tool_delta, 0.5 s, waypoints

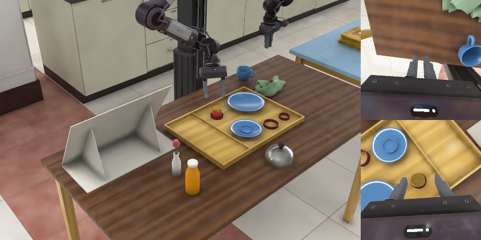R 141 948 1602, 8 84 -54, -99 -1 -15, 62. L 440 917 2046, 4 100 7, -75 8 -66, 12. Base. Camera 1062, 0 56 83, 100 1 0

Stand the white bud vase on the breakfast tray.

R650596569476516529500 L501501500 B500500500
